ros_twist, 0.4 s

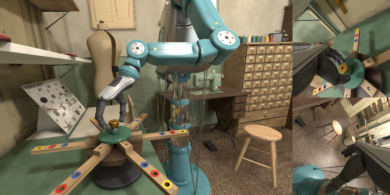R 2 -254 79, 3 28 -96, -100 -4 -4, 96, tips 15 -12 123, 21 106 124, 4 106 125. L 314 515 165, 0 0 -100, -65 -76 1, 39, tips 15 -20 124, 24 -74 125, 7 -75 125. Base. Camera 204 900 329, 2 -97 -24, -100 -1 -5

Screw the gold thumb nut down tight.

right_twist: {linear: {x: 0.000, y: 0.000, z: 0.000}, angular: {x: 0.00, y: 0.00, z: 0.00}}
right_gripper: {position: 0.096}
right_thumb: {thumb_x: 0.000, thumb_y: 0.000, thumb_z: 0.000}
right_index: {index_x: 0.000, index_y: 0.000, index_z: 0.000}
right_middle: {middle_x: 0.000, middle_y: 0.000, middle_z: 0.000}
left_twist: {linear: {x: 0.002, y: 0.001, z: 0.000}, angular: {x: 0.01, y: -0.02, z: 1.83}}
left_gripper: {position: 0.039}
left_thumb: {thumb_x: 0.000, thumb_y: 0.000, thumb_z: 0.000}
left_index: {index_x: 0.000, index_y: 0.000, index_z: 0.000}
left_middle: {middle_x: 0.000, middle_y: 0.000, middle_z: 0.000}
cmd_vel: {linear: {x: 0.000, y: 0.000}, angular: {z: 0.000}}
